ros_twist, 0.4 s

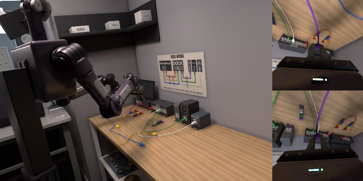R 623 -104 190, 52 3 -85, -7 100 0, 17. L 611 76 189, 51 3 -86, -6 100 0, 17. Base. Camera -362 -959 554, 72 66 -22, 64 -75 -15

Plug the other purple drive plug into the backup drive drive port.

right_twist: {linear: {x: 0.002, y: 0.002, z: -0.001}, angular: {x: 0.00, y: 0.00, z: 0.00}}
right_gripper: {position: 0.000}
left_twist: {linear: {x: 0.002, y: 0.002, z: -0.002}, angular: {x: 0.00, y: 0.00, z: 0.00}}
left_gripper: {position: 0.000}
cmd_vel: {linear: {x: 0.059, y: 0.076}, angular: {z: -0.414}}
